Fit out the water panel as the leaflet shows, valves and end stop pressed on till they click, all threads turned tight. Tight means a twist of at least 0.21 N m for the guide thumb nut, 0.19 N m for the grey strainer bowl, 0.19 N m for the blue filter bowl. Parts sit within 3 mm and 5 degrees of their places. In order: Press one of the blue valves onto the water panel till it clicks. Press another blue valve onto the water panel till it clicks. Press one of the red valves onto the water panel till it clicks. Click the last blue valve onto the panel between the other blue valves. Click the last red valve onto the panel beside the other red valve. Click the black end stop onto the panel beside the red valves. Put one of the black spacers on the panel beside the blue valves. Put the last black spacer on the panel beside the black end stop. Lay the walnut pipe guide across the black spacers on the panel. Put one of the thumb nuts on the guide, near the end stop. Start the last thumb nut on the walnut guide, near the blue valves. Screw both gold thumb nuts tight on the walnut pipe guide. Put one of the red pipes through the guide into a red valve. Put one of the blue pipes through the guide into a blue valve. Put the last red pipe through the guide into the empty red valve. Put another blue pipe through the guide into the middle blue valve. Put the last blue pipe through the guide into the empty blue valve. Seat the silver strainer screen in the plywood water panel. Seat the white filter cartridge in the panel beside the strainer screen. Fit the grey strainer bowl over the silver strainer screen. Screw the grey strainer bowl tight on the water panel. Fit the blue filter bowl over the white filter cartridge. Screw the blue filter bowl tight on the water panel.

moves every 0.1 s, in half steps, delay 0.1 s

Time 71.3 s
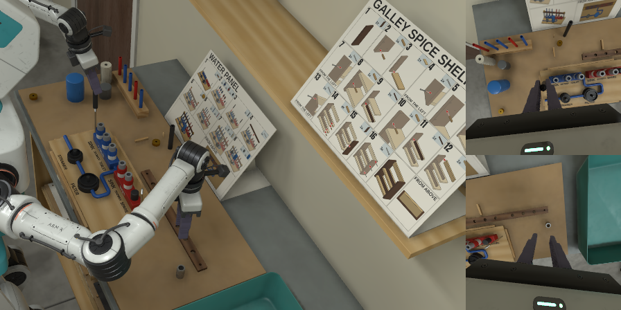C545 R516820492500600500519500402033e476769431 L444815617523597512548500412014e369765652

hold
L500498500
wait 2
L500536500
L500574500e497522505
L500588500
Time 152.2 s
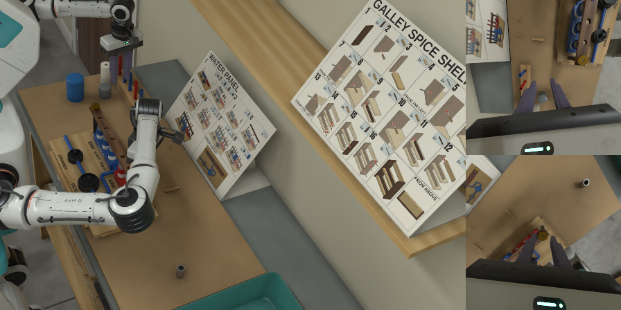C545 R488825534500600500469500405037e485764460 L460824646500600499425499433037e385771648

R534494450500472500500 L542518566501466498500
R542504439500470500500 L538522561503470499500
R545512433499468502500 L530526546503478499500
R547514430499468502500 L520530531503486499500
R546518432500466500500 L509526516503492499500
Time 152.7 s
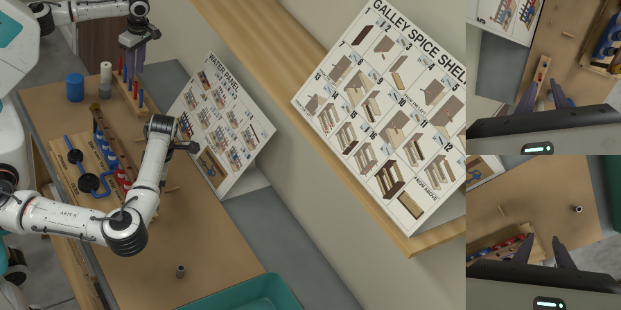C545 R499826518500600500498500400048e483769447 L469830661500600499446499416037e397774642

R546524432498466499500e483518452 L504520505501498498500
R546528432498466499500e481514456 L502514501
R548532432500466500500 L500508500
R548542432500468500500
R544552435498468499500
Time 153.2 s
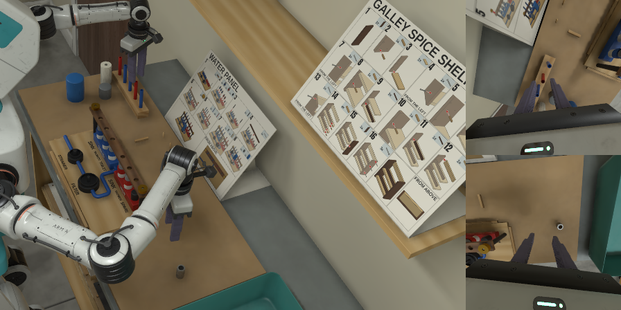C545 R512834499500600500530500405048e478774434 L470834662500600500448500415037e398776642

R535556448498474499500
R524556463500482500500
R517552477501488498500
R508544489
R502524496
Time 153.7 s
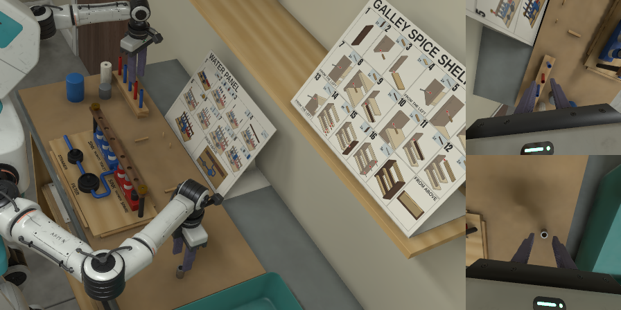C545 R519849488500600500548500412048e475781427 L470834662500600500448500415037e398776642

R500508500
hold
hold
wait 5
L502518501
L502534501
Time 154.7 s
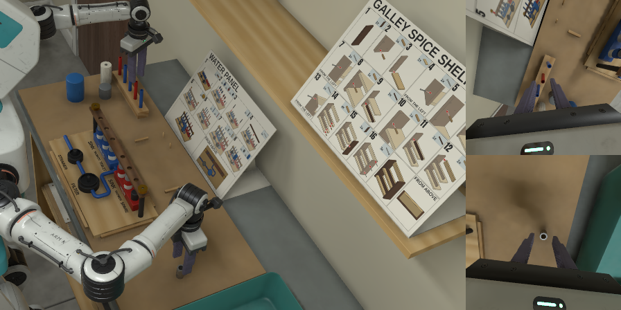C545 R519851488500600500548500412048e475782427 L470834662501600500448500415037e398777642

L501540503
L501536503
L500534500e496506503
L500532500e501508503
L500518500
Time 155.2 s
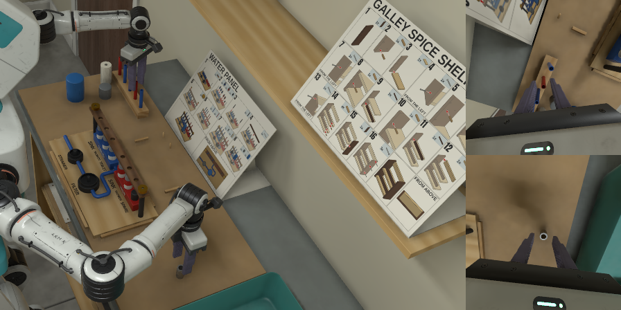C545 R519851488500600500548500412048e475782427 L470845663500600500448500415037e398781642

hold
L500500500
L500500500500500500463
hold
hold
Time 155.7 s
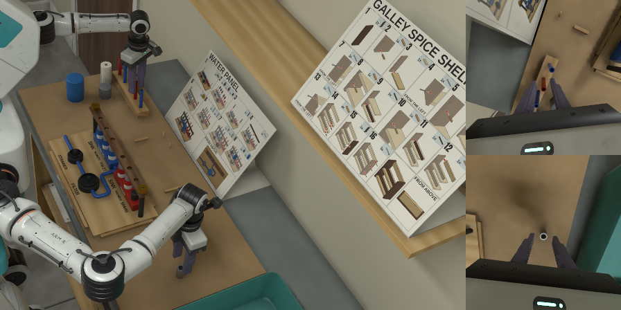C545 R519851488500600500548500412048e475782427 L470846663500600500448500415036e398781643

hold
hold
hold
L500496500
L500476500
L500452500
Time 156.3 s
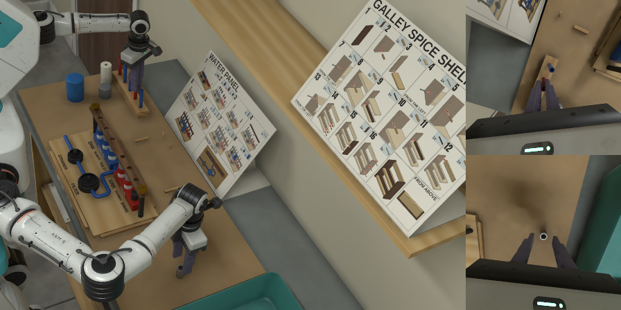C545 R519851488500600500548500412048e475782427 L470846663500600500448500415011e398780643

R500500500 L499428497
L500414491
L501408473
L502408458e506450485
L503416440
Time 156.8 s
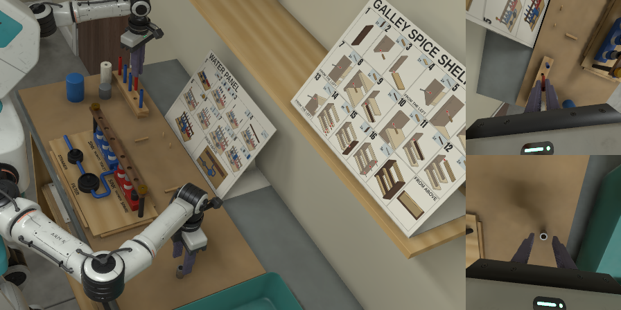C545 R519851488500600500548500412048e475782427 L471824659501600500448500415011e399770640

L504428425
L505442414
L504454407
L503464402
L504472400e512476482
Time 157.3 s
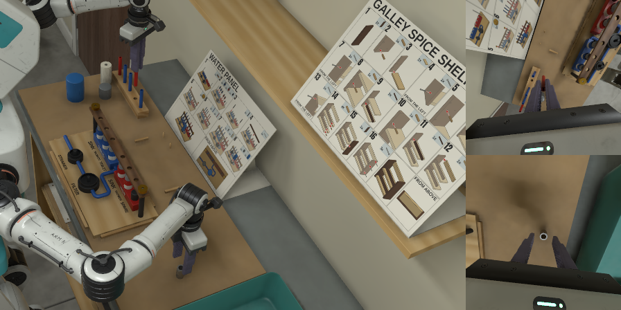C545 R519851488500600500548500412048e475782427 L472807639501600500448501415011e400763637

L506480396e513466475
L507486395e515470472
L506490396e521482473
L506494396e525488470
L504500395
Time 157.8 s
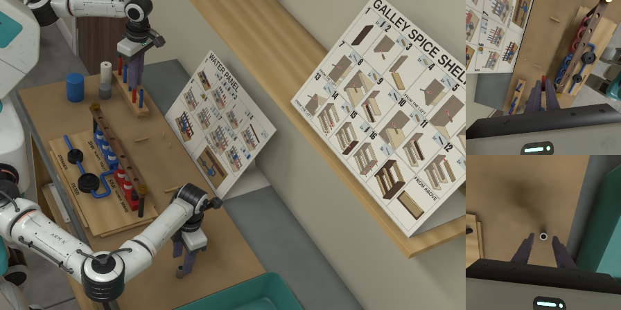C545 R519851488500600500548500412048e475782427 L473802610500600500448501415011e404756631

L504504395
L506508396
R500500500500498500500 L506512396e534494453
L506516396e531494451
L506518401e532498449
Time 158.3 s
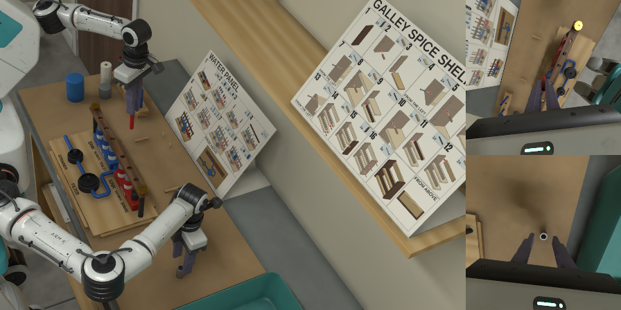C545 R519851488500600500548500412048e475782427 L474804581500600500448500415011e413754619

L505522414e530502453
L506524426
L502526445
L500526462
L501522480500500500500
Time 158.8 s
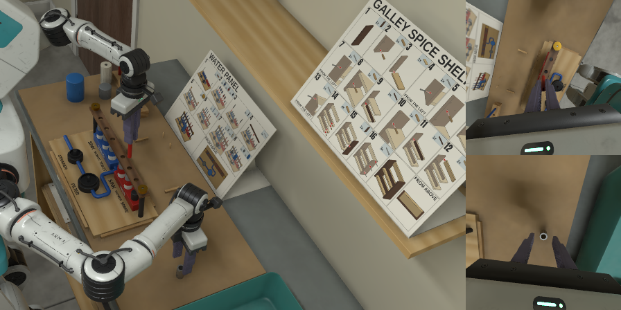C545 R519851488500600500549500413048e475782427 L476810558500600500448500415011e420755607

L500518496
L500514500
L502508501
hold
L500502500
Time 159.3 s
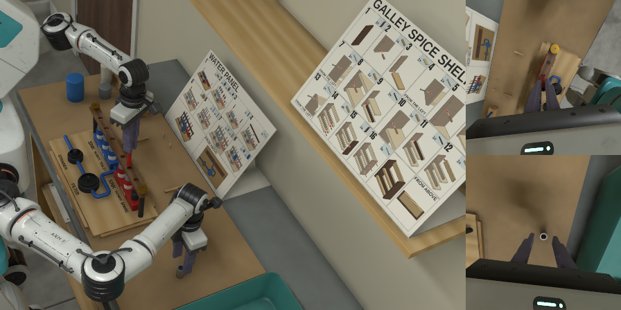C545 R519851488500600500549500413048e475782427 L476814556500600500448500415011e421757606

hold
hold
L500502500
L501508498
L501510498
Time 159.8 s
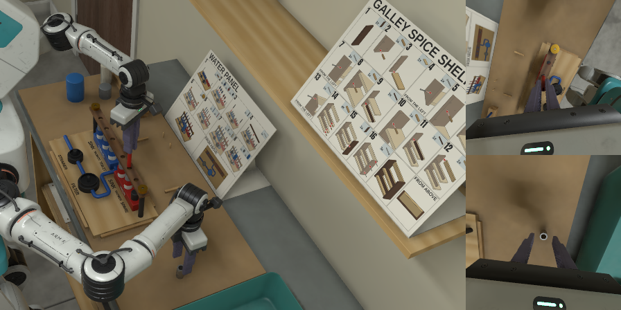C545 R519851488500600500549500413048e475782427 L476815556500600500448500415011e421758607

L498512499
L498512499
L500512500
L500510500
hold
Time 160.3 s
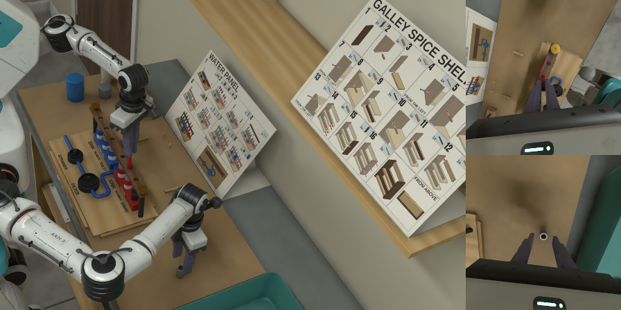C545 R519851488500600500549500413048e475782427 L476818555500600500448501415011e422759607

hold
hold
L500518500
L500536500
L500544500e500514509
L500542500
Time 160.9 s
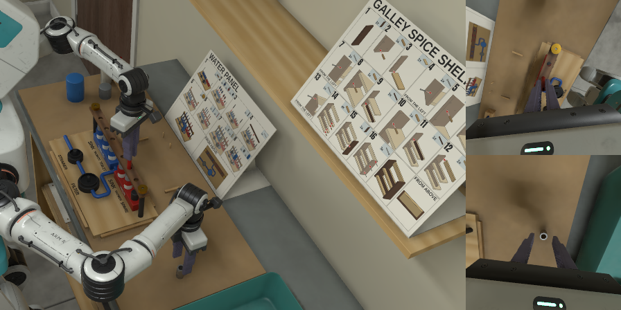C545 R519851488500600500549500413048e475782427 L476822556500600500448500415011e422762608

L498524499
hold
hold
L500500500500500500511
hold
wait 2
